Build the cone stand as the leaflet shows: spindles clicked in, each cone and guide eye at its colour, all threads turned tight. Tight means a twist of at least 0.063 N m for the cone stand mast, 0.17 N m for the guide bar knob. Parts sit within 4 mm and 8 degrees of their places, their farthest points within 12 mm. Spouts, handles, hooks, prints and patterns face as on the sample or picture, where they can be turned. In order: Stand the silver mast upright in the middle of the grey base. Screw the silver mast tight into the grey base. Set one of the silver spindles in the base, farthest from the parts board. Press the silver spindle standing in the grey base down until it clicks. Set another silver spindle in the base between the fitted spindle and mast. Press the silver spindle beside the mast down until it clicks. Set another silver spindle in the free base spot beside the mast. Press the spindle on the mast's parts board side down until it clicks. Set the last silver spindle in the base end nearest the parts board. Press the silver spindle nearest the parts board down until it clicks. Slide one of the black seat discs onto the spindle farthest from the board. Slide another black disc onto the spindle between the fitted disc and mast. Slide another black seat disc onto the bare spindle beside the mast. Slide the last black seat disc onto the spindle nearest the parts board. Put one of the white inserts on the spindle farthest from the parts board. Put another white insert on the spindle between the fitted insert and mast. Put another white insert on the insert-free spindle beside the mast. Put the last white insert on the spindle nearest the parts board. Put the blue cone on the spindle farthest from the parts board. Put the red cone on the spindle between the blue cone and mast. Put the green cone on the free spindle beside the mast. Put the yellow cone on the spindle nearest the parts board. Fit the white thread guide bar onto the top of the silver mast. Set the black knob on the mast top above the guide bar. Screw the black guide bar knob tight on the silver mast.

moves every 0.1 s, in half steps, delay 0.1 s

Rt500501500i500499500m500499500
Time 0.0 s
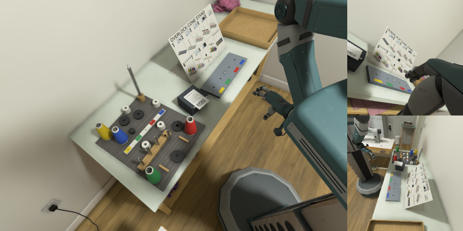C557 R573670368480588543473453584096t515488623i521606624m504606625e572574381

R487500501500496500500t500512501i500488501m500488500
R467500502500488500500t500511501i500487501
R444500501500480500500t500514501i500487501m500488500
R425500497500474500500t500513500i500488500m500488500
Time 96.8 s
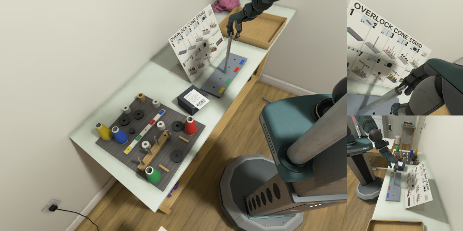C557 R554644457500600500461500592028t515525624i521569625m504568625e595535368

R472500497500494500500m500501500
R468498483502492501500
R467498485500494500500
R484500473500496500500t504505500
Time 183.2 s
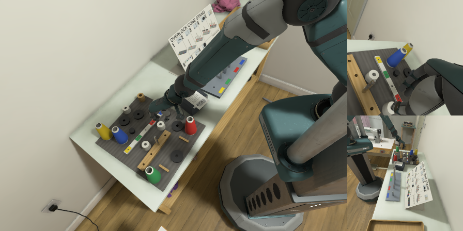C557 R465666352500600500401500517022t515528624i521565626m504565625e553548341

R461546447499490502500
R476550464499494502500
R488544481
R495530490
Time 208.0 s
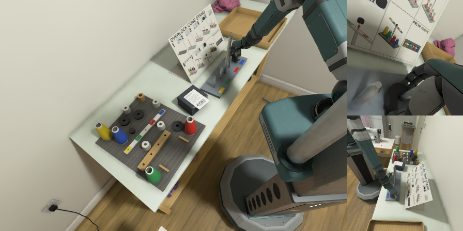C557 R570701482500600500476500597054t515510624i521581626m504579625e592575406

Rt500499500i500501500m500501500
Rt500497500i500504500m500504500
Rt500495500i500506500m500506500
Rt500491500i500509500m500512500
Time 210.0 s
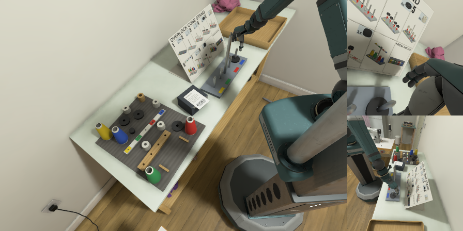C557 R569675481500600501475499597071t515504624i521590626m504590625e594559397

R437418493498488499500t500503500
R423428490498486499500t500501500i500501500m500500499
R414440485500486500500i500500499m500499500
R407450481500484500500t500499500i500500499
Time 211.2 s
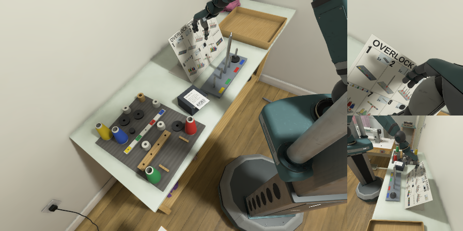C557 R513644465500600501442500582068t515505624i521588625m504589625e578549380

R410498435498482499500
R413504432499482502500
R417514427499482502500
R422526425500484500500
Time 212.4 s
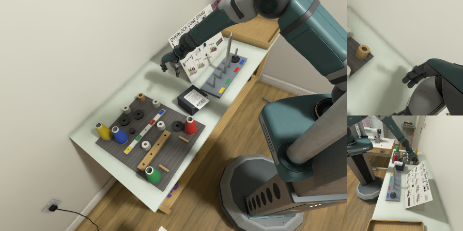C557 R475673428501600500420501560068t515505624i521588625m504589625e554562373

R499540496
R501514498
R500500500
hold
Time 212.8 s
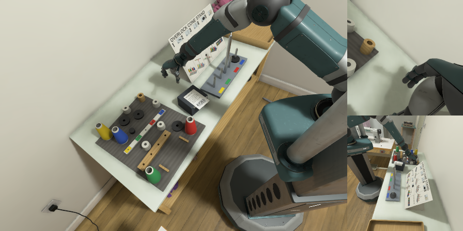C557 R474681428500600500420500560068t515505624i521588625m504589625e551568375

hold
hold
B503500505
B513500518
R500500500500498500500 B526501535
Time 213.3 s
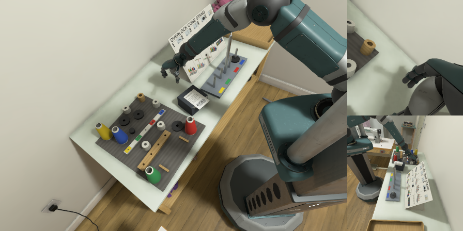C557 R473680427500600500420500560068t515505624i521588625m504589625e551568375

R497502501 B537502551
B544502559
B546502560
R500500500 B542502556
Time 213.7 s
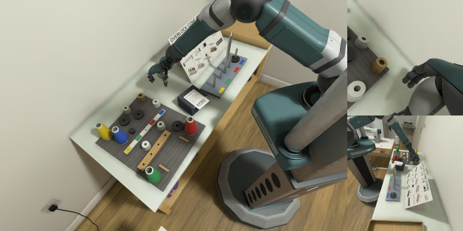C557 R455681421500600500411500546068t515505624i521588625m504589625e541568380

B534502547
B521501530
R503498499
R503498502
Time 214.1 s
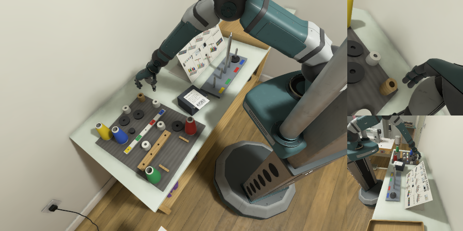C557 R442681414500600500406500535068t515505624i521588625m504589625e531568384

hold
R500500500500500500500
hold
hold
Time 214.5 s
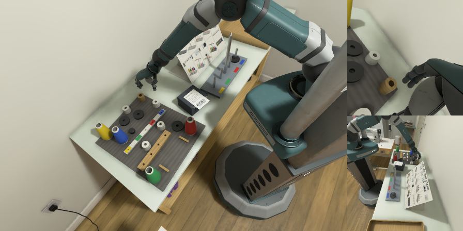C557 R442681414500600500406500535068t515505624i521588625m504589625e531568385

R500500497
R486502488500498500500
R472502473500494500500
R457504457500490500500
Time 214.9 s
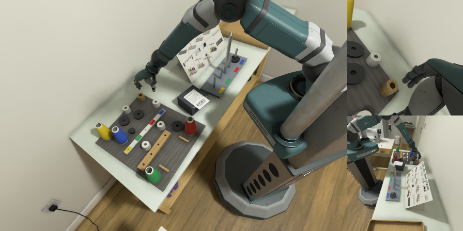C557 R440681412500600500406500534068t515505624i521588625m504589625e531569384

R446504445500488500500
R436506435500488500500
R429508430500486500500
R427512427500486500500
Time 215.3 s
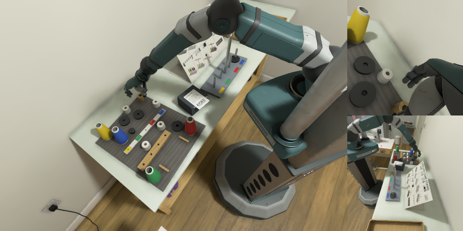C557 R428682400501600500403501525068t515505624i521588625m504589625e526575379

R429516428500488503500
R434526434500488503500
R441538441499490502500
R456548454499494502500
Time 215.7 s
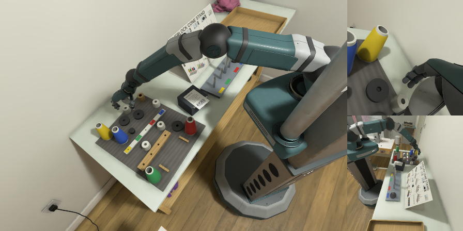C557 R413687385501600500401501516068t515505624i521588625m504589625e519590373

R470552469499496502500
R484546484
R493538493502498501500
R498522496
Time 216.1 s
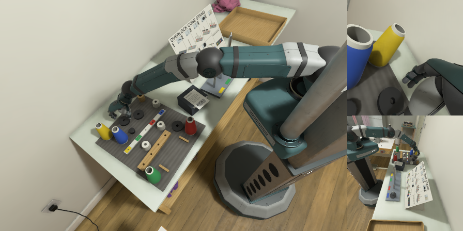C557 R407697380501600500401501513068t515505624i521588625m504589625e516607369

hold
hold
hold
hold
hold
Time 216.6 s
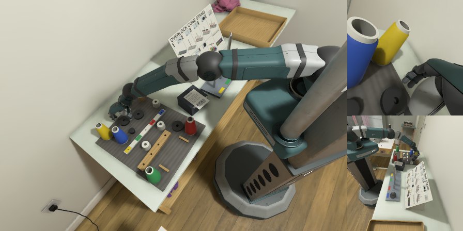C557 R407699379500600500401500512068t515505624i521588625m504589625e516611369

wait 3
R502510501
R502520501
R500524500
R500522500
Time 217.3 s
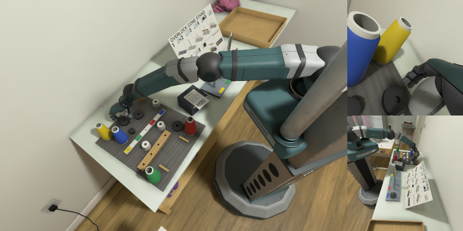C557 R407701380500600500401500512068t515505624i521588625m504589625e516613369

R500512500
hold
R503504500t500505500i500495500m500495500
hold
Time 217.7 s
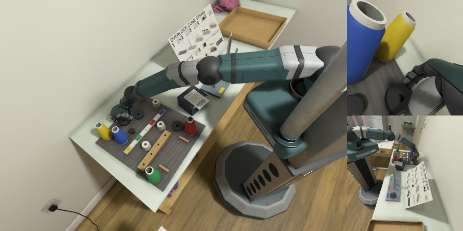C557 R407704380500600500401500512068t515505624i521588625m504589625e516616369

Rt500505500i500495500
Rt500505500i500495500m500495500
Ri500495500m500495500
Rt500505500i500495500m500495500
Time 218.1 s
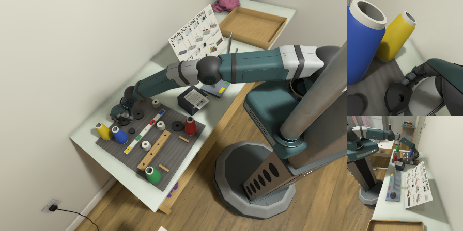C557 R407704380500600500401500512059t515510624i521582625m504585625e516616369

Ri500495500m500495500
Rt500499500i499500500m500495500
Rm500495500
Rm500495500
R502504501m500495500
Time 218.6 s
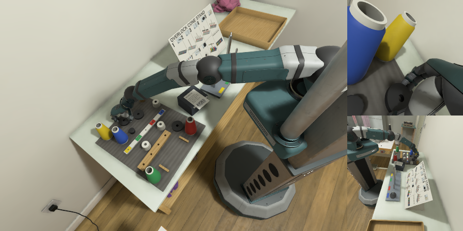C557 R407704379500600500401500512056t515510624i521581625m504580625e516616369

Ri501500500m500495500
Rm500495500
Rm500498500
Rt500504500i500498500m500499500
hold
hold
Rm500498500
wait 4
R504484501
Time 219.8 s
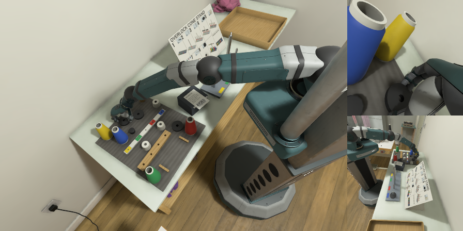C557 R407704380500600500401500512054t515510624i521581626m504579625e516616369

R506460502
R511432508500502500500
R522418513
R538414522500504500500
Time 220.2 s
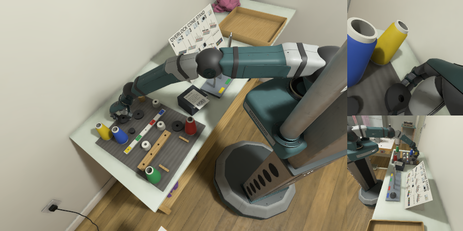C557 R408696380500600500401500513054t515510624i521581626m504579626e516605370

R553416530498506499500
R563420535498508499500
R572428541500508497500
R577438544501508498500
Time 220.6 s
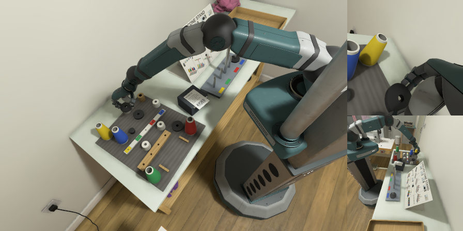C557 R419678386499600500402499517054t515510624i521581626m504579626e522579372

R580444549501510498500
R583450549500512497500
R585454550500512497500
R587460554501512498500
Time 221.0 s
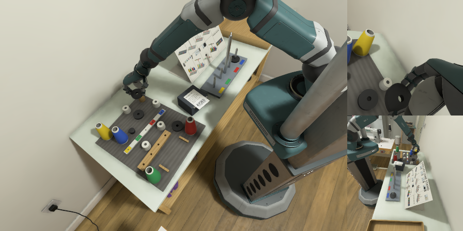C557 R436666396500600500403500524054t515510624i521581626m504579626e533560375

R588462555501512498500
R588464555500514500500
R590466553498516499500
R590466553500516497500
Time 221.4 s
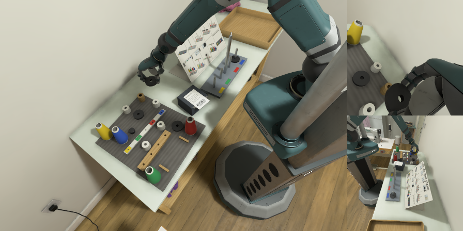C557 R455657406499600500406499533054t515510624i521581626m504579626e546547378

R590466556501516498500
R590466556501516498500
R590466556501518498500
R590466556500518497500
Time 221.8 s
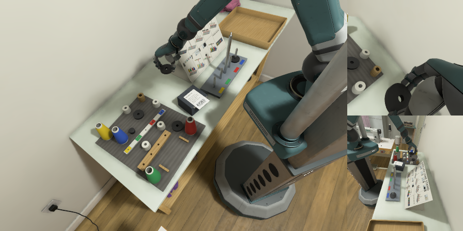C557 R474650417499600500410499545054t515510624i521581626m504579626e560538379

R590466556500520497500
R590466556500520500500
R591466559501520498500
R591466559501522498500
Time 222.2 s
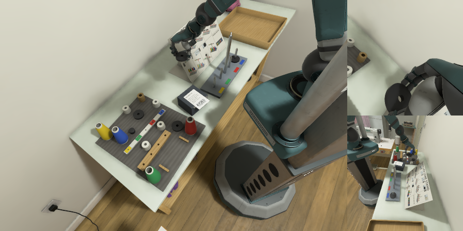C557 R493642428499600500418499557054t515510624i521581626m504579626e573531377

R592466557501522498500
R592466557501524498500
R593468558500524500500
R593470558500526497500
